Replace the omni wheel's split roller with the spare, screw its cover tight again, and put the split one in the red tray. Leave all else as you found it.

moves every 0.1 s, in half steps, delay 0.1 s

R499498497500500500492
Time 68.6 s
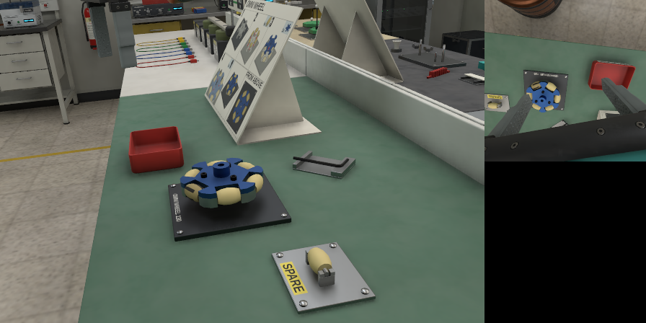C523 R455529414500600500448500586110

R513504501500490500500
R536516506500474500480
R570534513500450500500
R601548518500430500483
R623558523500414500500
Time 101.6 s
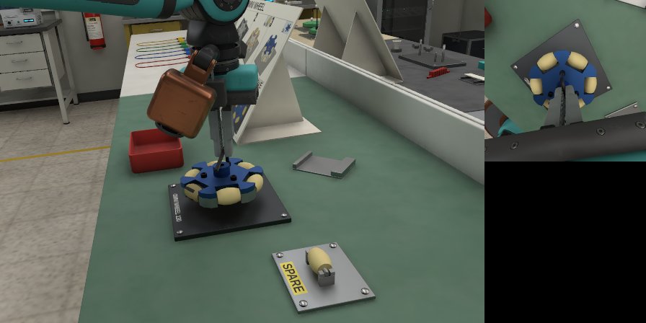C523 R492565405500600501599500488004

R516496500498410498500
R522498503500378498500
R521498508500370498500
R519498514501368498500
R515498518501364498500
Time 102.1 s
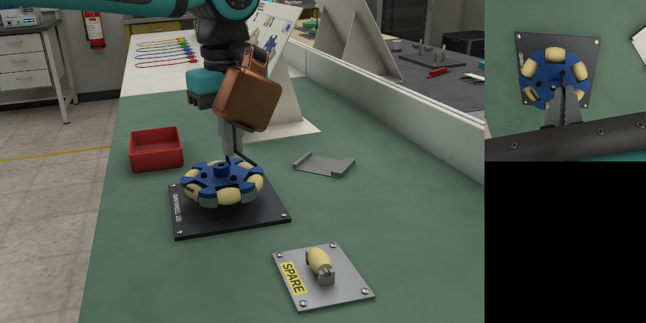C523 R496565406499600500583500556004

R512498520501364498500
R507498522502362499500
R501498526502362499500
R496498526502362500500
R491498524502362500500
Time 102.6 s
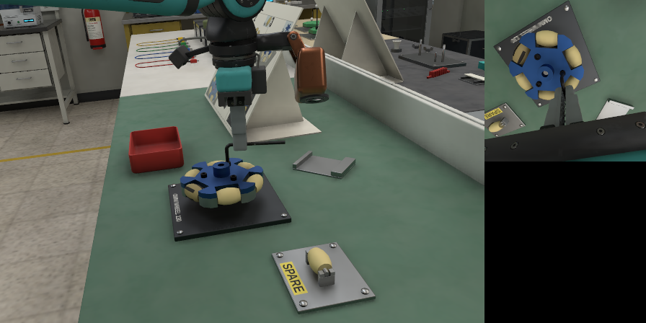C523 R499564411500600500492500600004

R486498522502362500500
R482498518502362501500
R478498514502364501500
R474498511500364500500
R473498505500362500500
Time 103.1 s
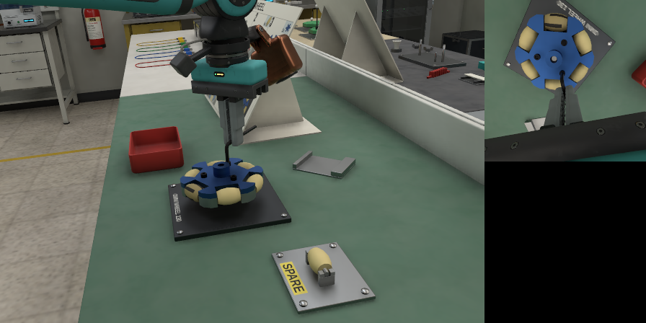C523 R495564416500600500410500543004

R472498499501362502500
R473498493500364502500
R475498490500368502500
R477498485500368500500
R481498481499368502500
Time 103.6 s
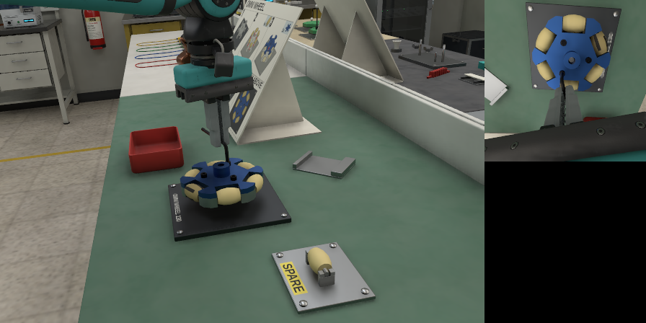C523 R490564415501600500417501444004

R484498479499370502500
R488498476498370501500
R493498474498370501500
R499496473499368502500
R504498476498382502500
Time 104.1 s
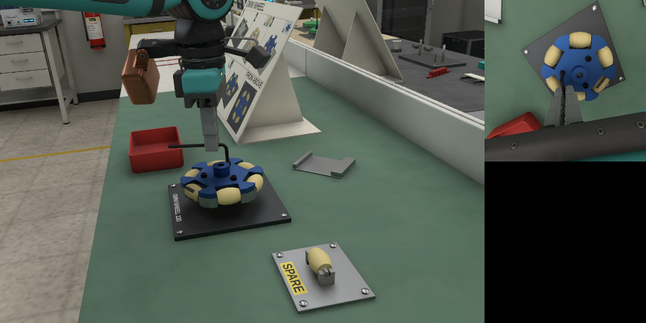C523 R488564411500600501492501400004

R502498484498422500500
R500498492
hold
hold
hold
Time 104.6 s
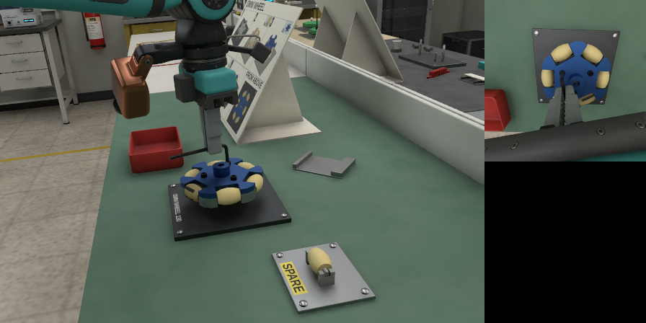C523 R488564408500600500545500410004

R497490501500516500500
R496484504500536500500
R495484511500570500500
R495490517500598500500
R501496521502618501500
R504496523502628500500
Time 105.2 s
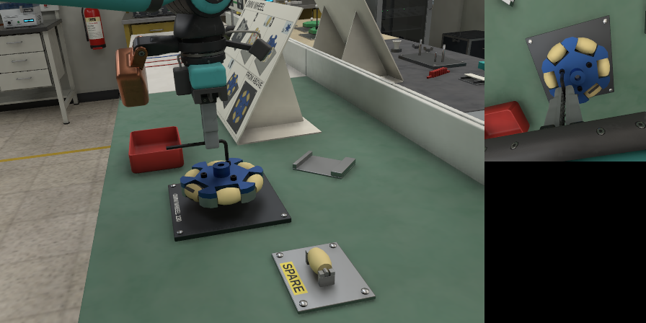C523 R488563410500600499519499402004

R508496521502632500500
R512498519500634500500
R516498517500632500500
R519498513502632499500
R521498509501634498500
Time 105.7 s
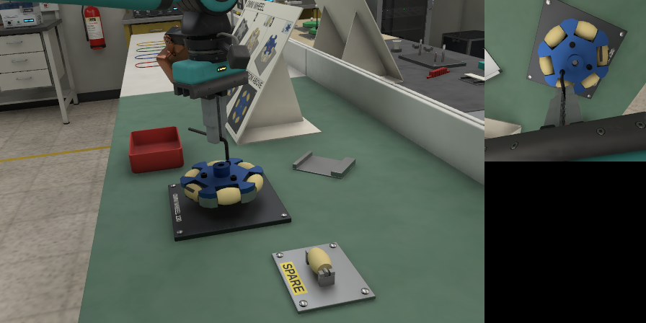C523 R490563415499600500422499437004

R523496503501636498500
R526496497500638500500
R525496492500640500500
R522498487500640500500
R519498482499640498500
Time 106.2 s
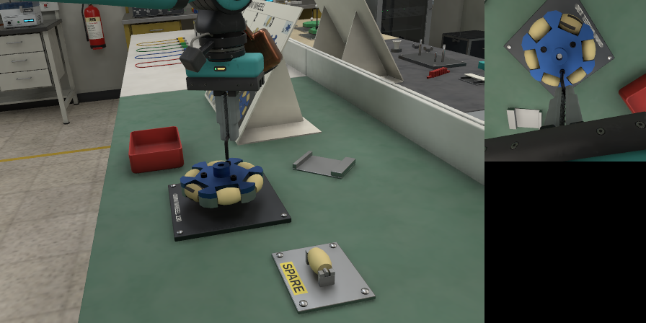C523 R495562416499600500406499535004

R515498479499640498500
R510498476499640499500
R505498474500640500500
R500496472500638500500
R496498473500636502500
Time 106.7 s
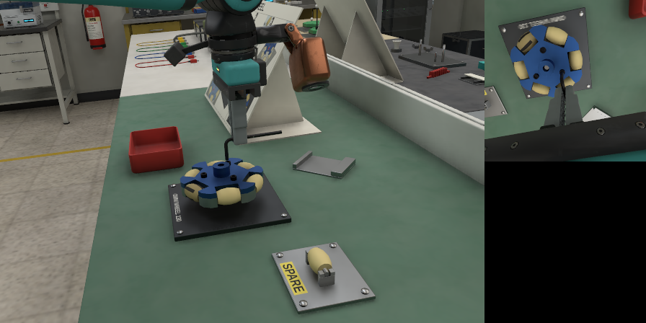C523 R498563412500600501485499599004

R490498475498634502500
R486498479498632501500
R481496480498632501500
R478496485500634500500
R475498490500630500500
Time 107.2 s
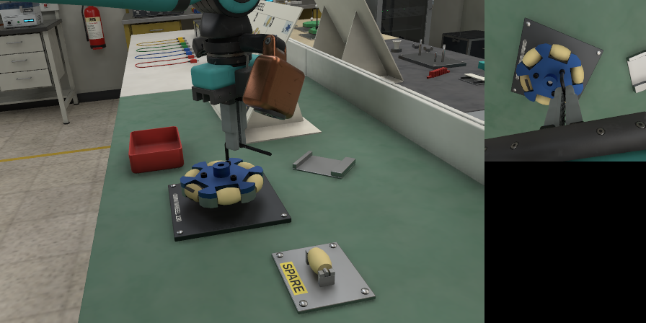C523 R497563406500600500577500564004

R478498495499612502500
R482498497499588502500
R488500499500558502500
R492504498500534500500
R496506498500510500500
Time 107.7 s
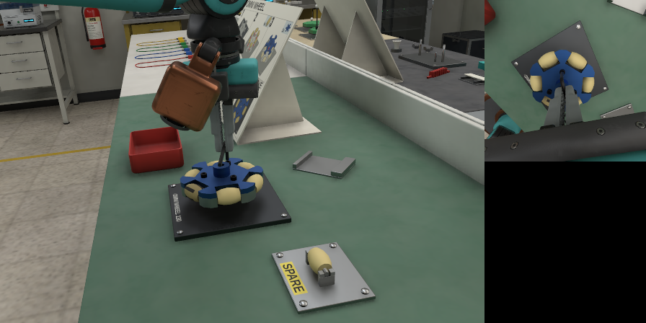C523 R493563405500600500600500490004

R500508498500496500500
R500506500
hold
hold
R500498498500492500500
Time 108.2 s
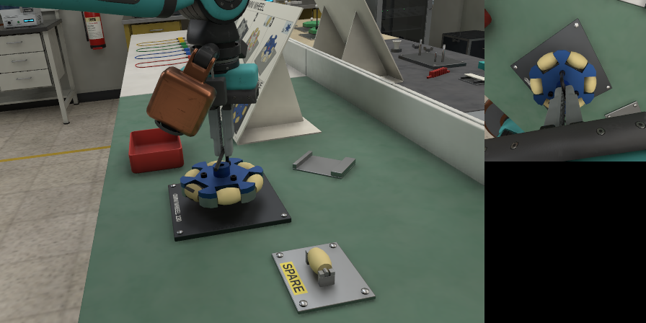C523 R492564405500600500599500488004

R508498499500454500500
R516498500500412500500
R522498503500382500500
R521498508502372498500
R519498512501368498500
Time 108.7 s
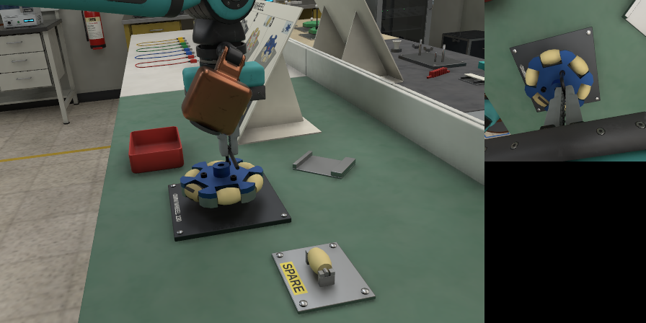C523 R495564405499600500596501530004

R515498518501364498500
R513498522501362498500
R508498524502362499500
R501498526502362499500
R496498526502364500500
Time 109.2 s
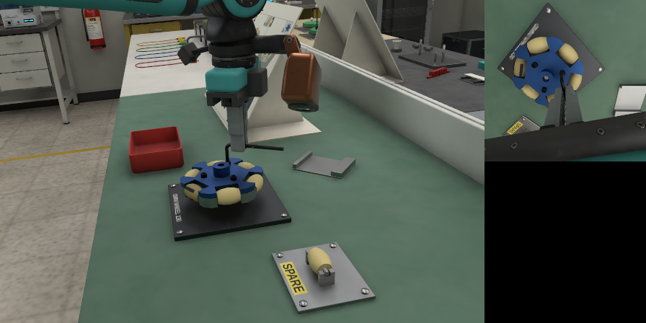C523 R498564409499600499524501597004

R491498524502364500500
R486498522502362500500
R482498518502362501500
R478498514502362501500
R476498509501362501500
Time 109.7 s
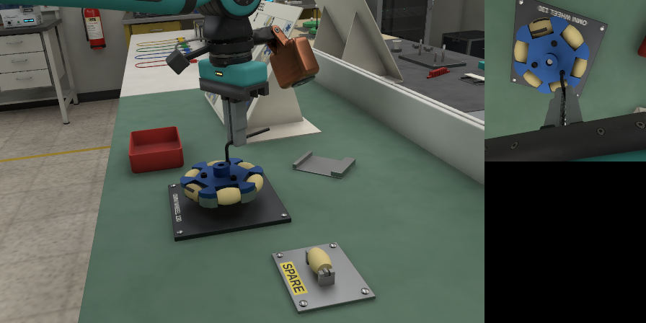C523 R497564415500600499427501569004

R473498505501362502500
R472498499501364502500
R473498495500366502500
R475498490500366502500
R477498485500368500500
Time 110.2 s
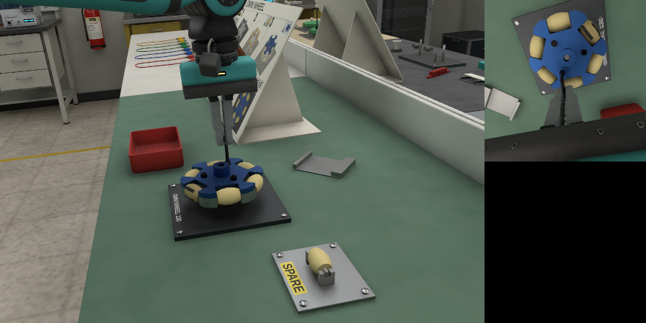C523 R492564416501600500404500472004

R481498481500368500500
R485498477499370502500
R488498476498370501500
R493498474498370501500
R499498473498368501500
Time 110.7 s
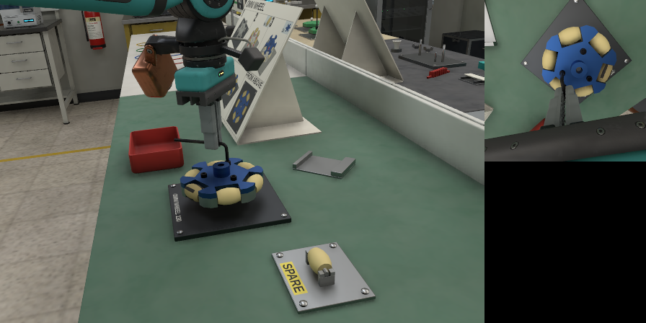C523 R488564412500600500472501404004

R502498476498382500500
R504496484498422502500
hold
R499498497498490499500
R499498497
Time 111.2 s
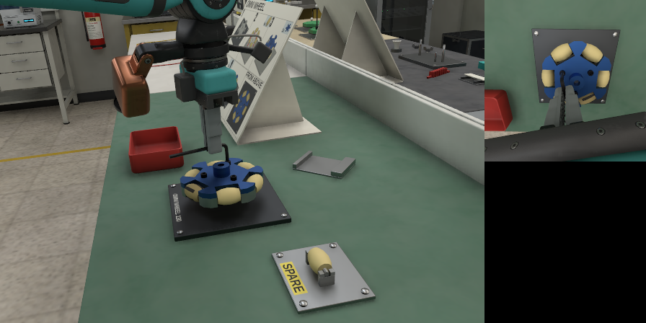C523 R488564408499600500544500410004

R499498497501500498500
R499496497502504501500
R497488501500518500500
R496484507500542500500
R494484513500576500500
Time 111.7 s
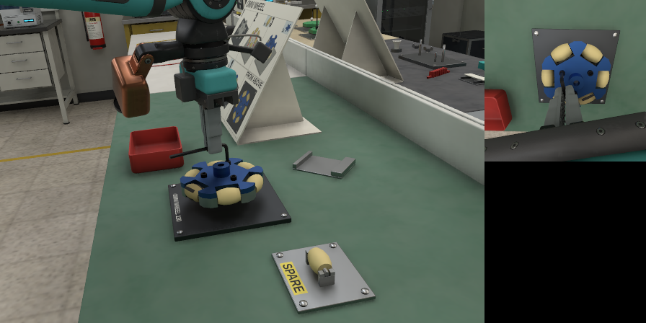C523 R488564408499600500542500409004

R497492520500604500500
R499496522500622500500
R504498522500630500500
R508496519502632500500
R512496517502632499500
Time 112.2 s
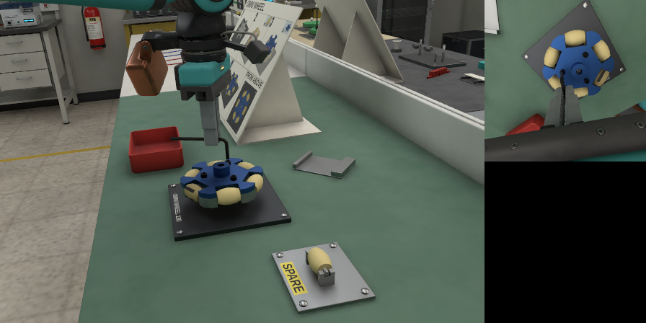C523 R488562413500600499469499405004

R516496516502632499500
R519498512500634500500
R521498508500634500500
R523498502500636500500
R524496495500638498500
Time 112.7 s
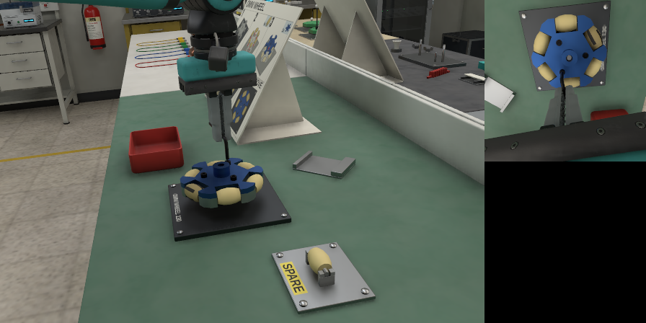C523 R492562416499600500403499477004

R524498491500640498500
R522498486500640498500
R519498483499640498500
R514498478500640500500
R509496476500640500500
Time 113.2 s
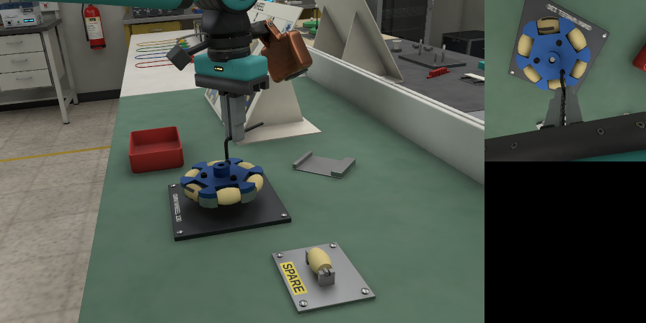C523 R497562415500600501425499566004

R505498473499640502500
R501498473497638501500
R495498473498636500500
R490498477498634500500
R484496478500634500500
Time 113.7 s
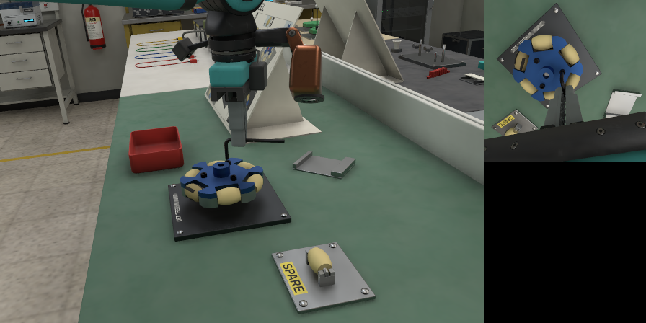C523 R498562409500600500531500595004

R480496481500632500500
R477496486500632500500
R477498490499626502500
R480498495499608502500
R484500498499582502500
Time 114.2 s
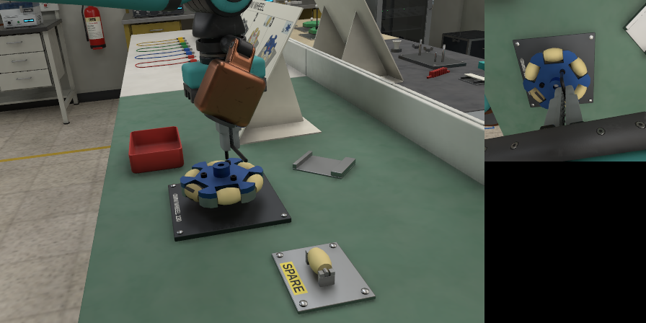C523 R495562405501600500594499534004

R486502499500554500500
R492504498500530500500
R496506498500506500500
R500508500500494500500
hold
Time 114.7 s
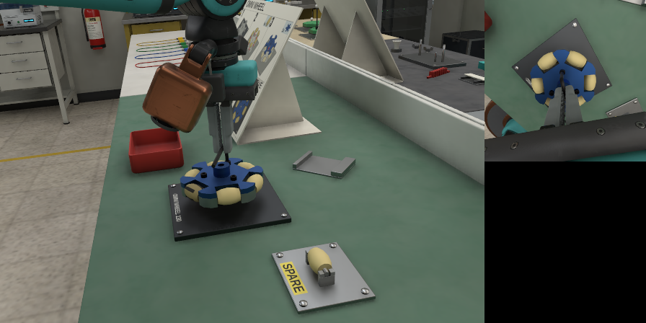C523 R492563405500600500599500485004

hold
hold
R508498497502454500500
R516498500502410500500
R522498503500378500500
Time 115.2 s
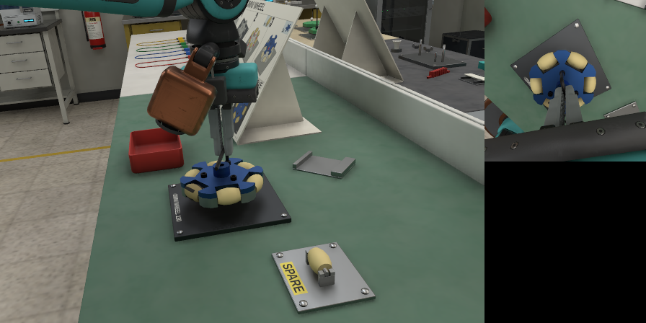C523 R493564405500600500600500493004

R521498508500370498500
R519498512501368498500
R515498518501366498500
R513498522501364498500
R508498524502362499500
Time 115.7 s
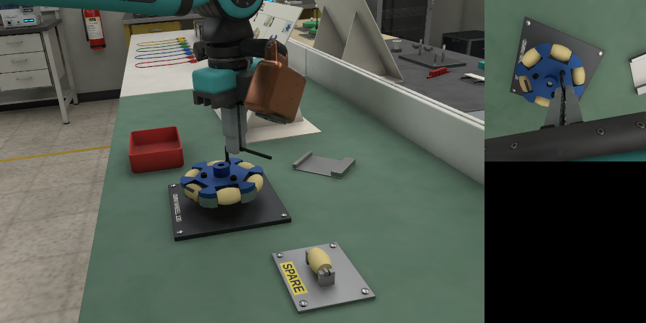C523 R497564407499600500562500579004

R503498525502362499500
R496498526502362500500
R491498524502362500500
R486498522502362500500
R482498518502362501500
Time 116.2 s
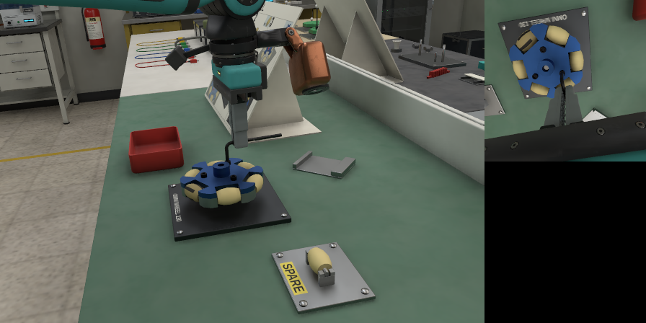C523 R498564412500600499472500596004

R478496514503362499500
R474496511503362500500
R473498505501362502500
R472498499500364500500
R473498493500366500500
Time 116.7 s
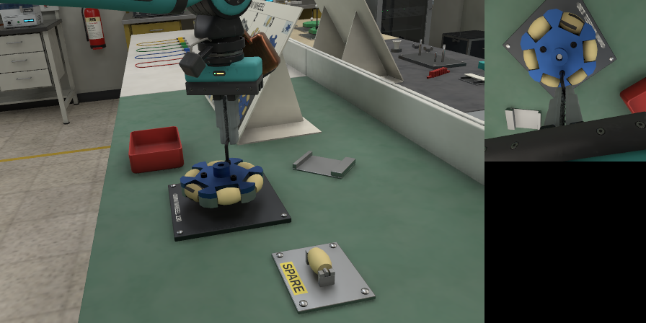C523 R494564416501600500401501513004

R475498490500368502500
R477498485499368502500
R481498481499368502500
R485498477499368502500
R490498475498370501500
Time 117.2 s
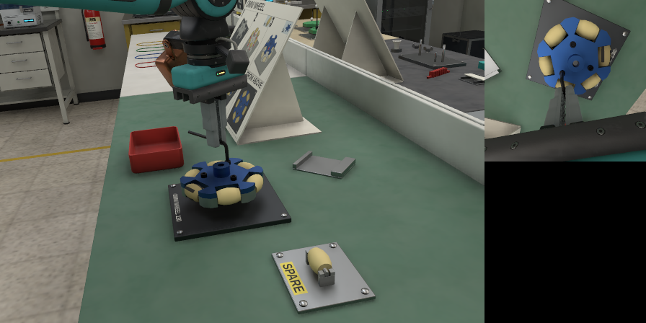C523 R489564415500600500430501429004

R493498474498370501500
R499498473498370501500
R502498476498382500500
R504498484498422500500
hold
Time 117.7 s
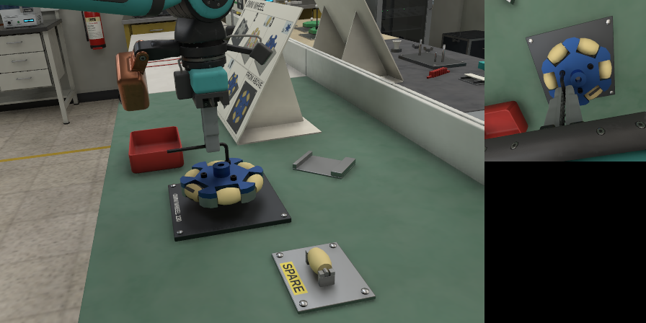C523 R488564409500600500530501405004

hold
hold
R498498499500500500500
R498496499
R498488499500502500500
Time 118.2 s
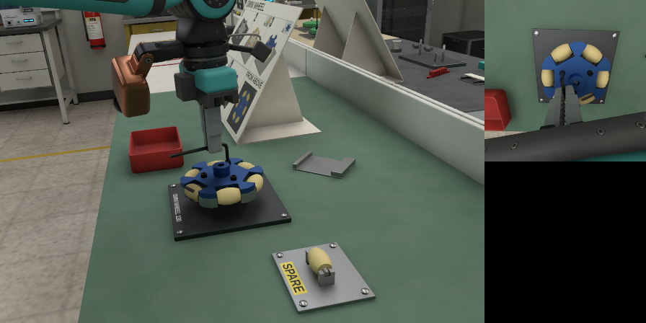C523 R488564408500600500544500410004

R497480501500516500500
R494478508501556498500
R495482515501596498500
R498486518502620501500
R503488519502628500500
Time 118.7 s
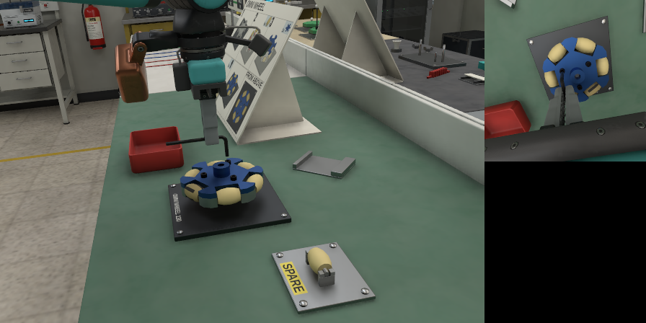C523 R488561410500600499509499400004

R506488516502630500500
R511488514500632500500
R517492508500634500500
R521496502500636500500
R524498498501638499500
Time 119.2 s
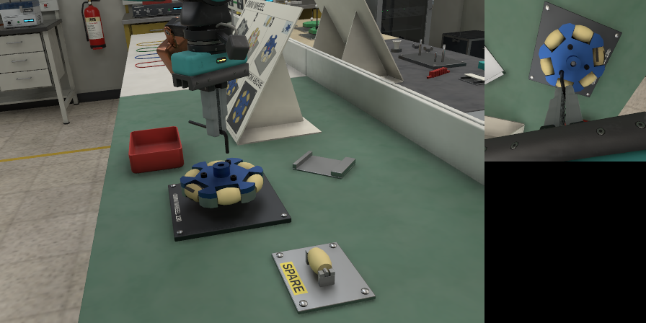C523 R490559414499600500421499439004

R526496492501638498500
R526496488501638498500
R527498481500638500500
R524498476500638500500
R523498472500638500500
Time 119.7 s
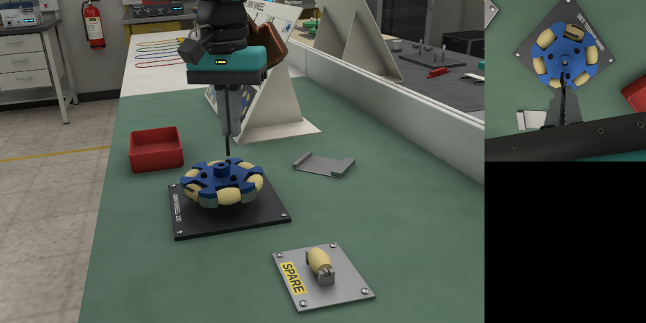C523 R496559412499600500408499539004

R518496467499638498500
R515496466499638498500
R508496463498638499500
R505498460500638500500
R499498461500638500500
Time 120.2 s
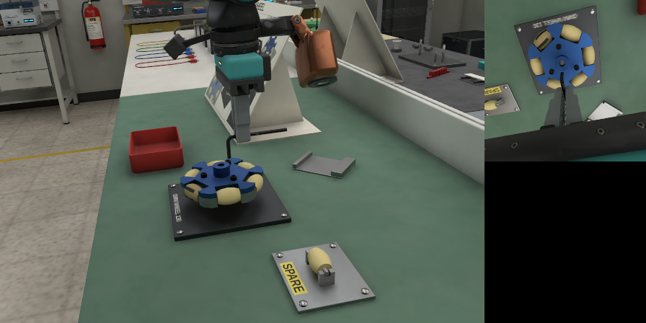C523 R500559405500600501488499599004

R495498462500638500500
R489498465498638500500
R484498468498638501500
R480498472498638501500
R478496477499634501500
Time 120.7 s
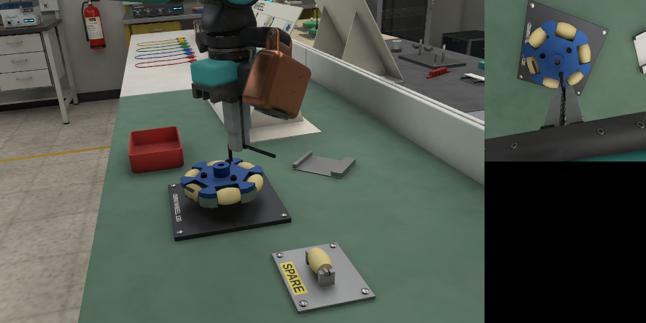C523 R498559397500600500580500559004

R478496482499632502500
R477498486501630503500
R481498492500600500500
R488496495500556500500
R494498499500520500500
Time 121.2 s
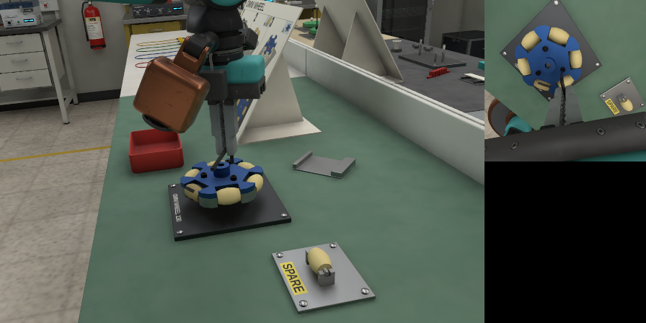C523 R494559394500600500596500473004

hold
hold
R499510498500502500500
R499520498500504500500
R499526498
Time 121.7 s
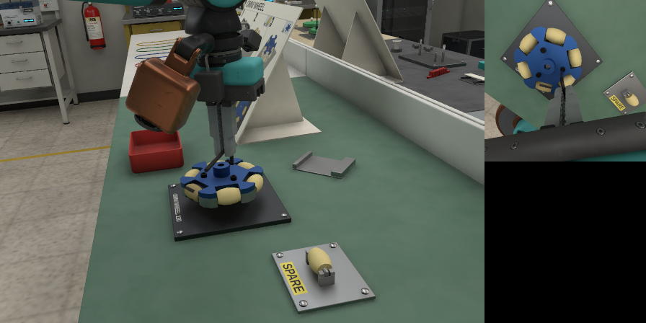C523 R494560394500600500595500468004

R497522499500500500500
R499516498500494500500
R500512500500490500500
R500508500500490500500
hold
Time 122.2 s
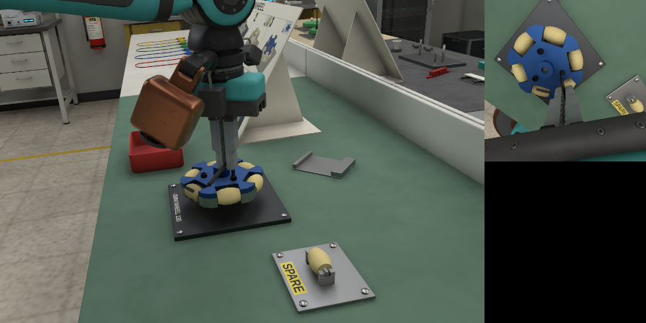C523 R494565394500600500595500469004

hold
hold
R508498498500456500500
R516498497500412500500
R522498499502380500500
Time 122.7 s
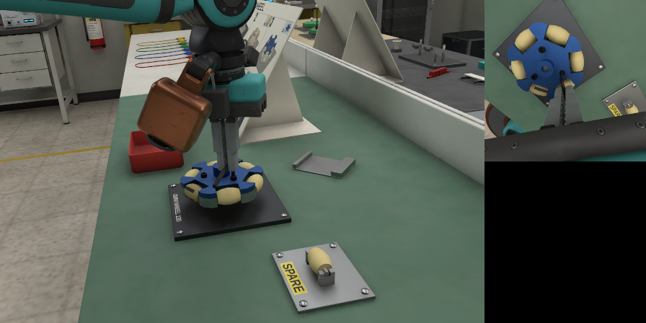C523 R495565393500600500599500485004

R522498503502374498500
R521498509500370498500
R520498515499366497500
R517498519501364498500
R513498522501364499500
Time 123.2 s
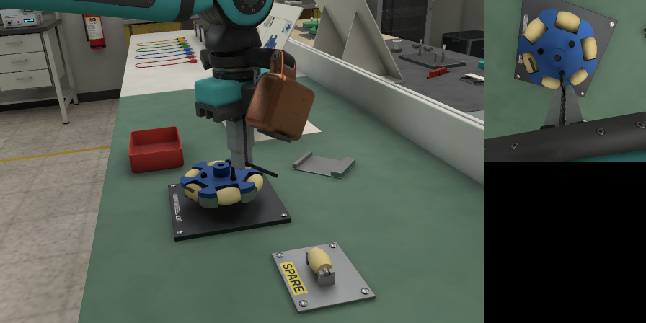C523 R500565395499600499567501574004

R507498522503364498500
R501498526501364497500
R495498526502364500500
R490498524502364500500
R486498522502364500500
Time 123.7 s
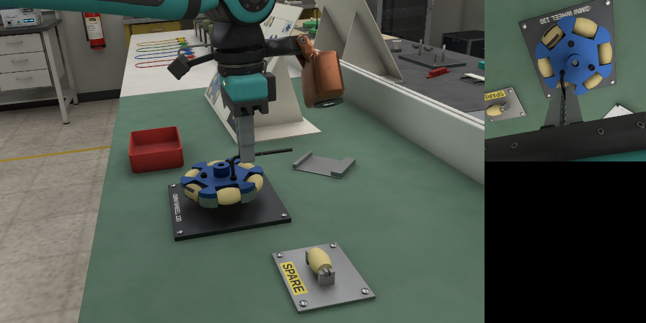C523 R501565400500600499470501596004

R481498518502364501500
R478498514502364501500
R474498510501364501500
R473498505501364502500
R472498499500364500500
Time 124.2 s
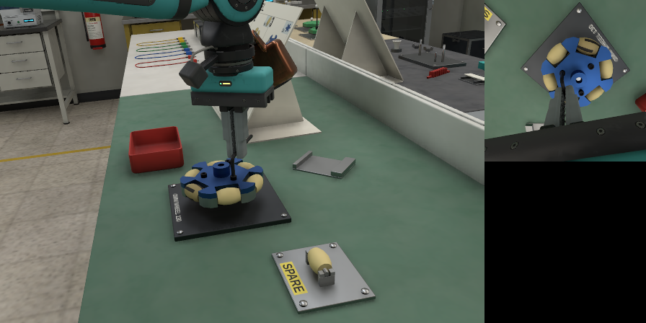C523 R497565404500600500406500533004

R473498493500364500500
R473498490500366500500
R477498485499366502500
R481498481499368502500
R485498477499370502500
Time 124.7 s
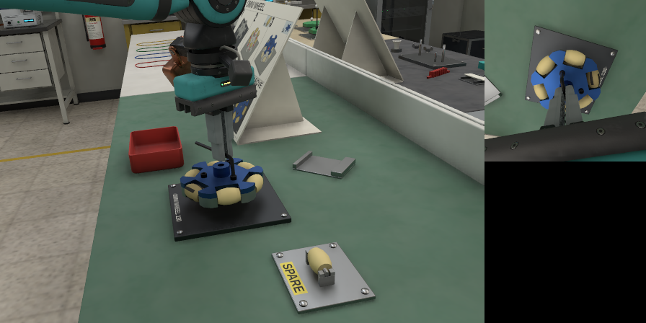C523 R492565403501600501430501428004

R489498476498372501500
R494498474498372501500
R499498473498372501500
R502498478498394500500
R502498486498436500500
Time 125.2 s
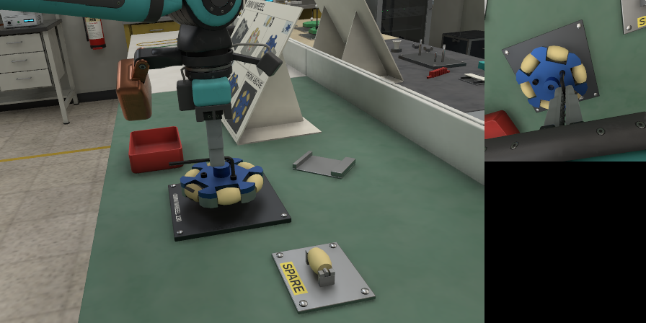C523 R490565398500600501521501402004

hold
hold
hold
hold
R497490501500516500500
R496484505500536500500
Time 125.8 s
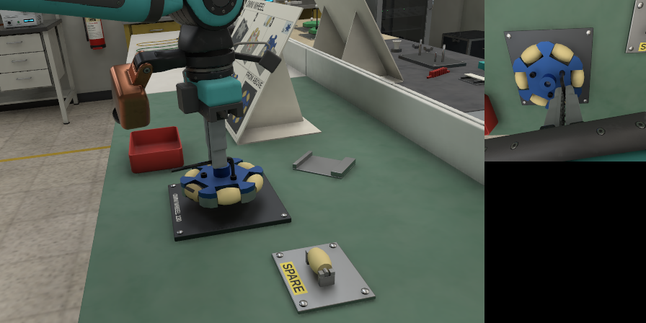C523 R490565397500600500539500408004

R496484511500570500500
R496490518500598500500
R502496523500618500500
R505498524500628500500
R509496521502632500500
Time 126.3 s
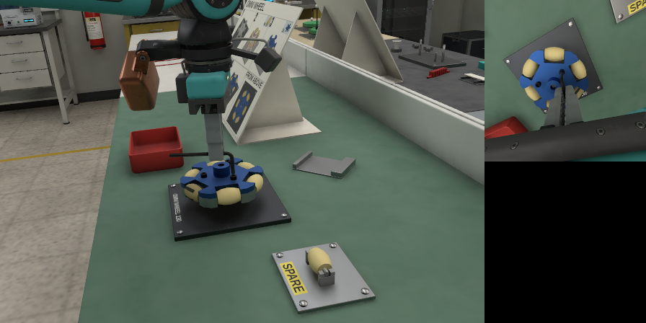C523 R490563400499600500485499401004

R513496519502634499500
R516498514502634499500
R519498512500634500500
R523498506500634500500
R523496501500634500500
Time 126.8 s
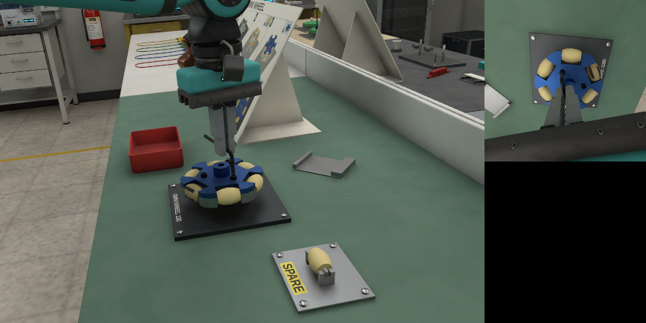C523 R493563404499600500408499460004

R523498497500636498500
R522498492498638498500
R522498487498640498500
R518498481500640500500
R515498477500640500500
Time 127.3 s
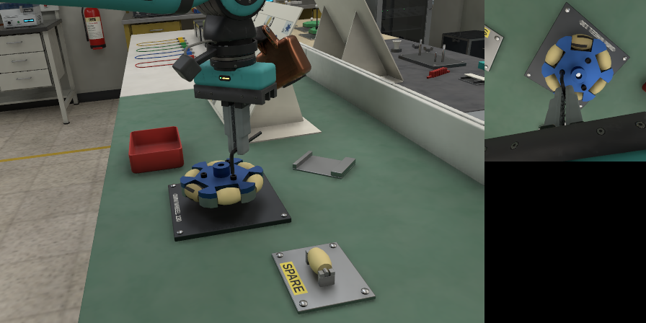C523 R499563403500600500419500559004

R510496474500640500500
R503496474498640499500
R498496474498638499500
R492498475498636500500
R489498475500634500500
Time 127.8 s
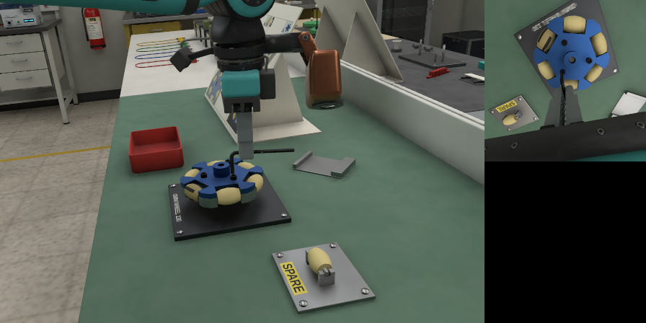C523 R501563398500600500513500599004

R484498478500634500500
R480496482500634500500
R478496488499634501500
R476498492499628502500
R477500497499612502500
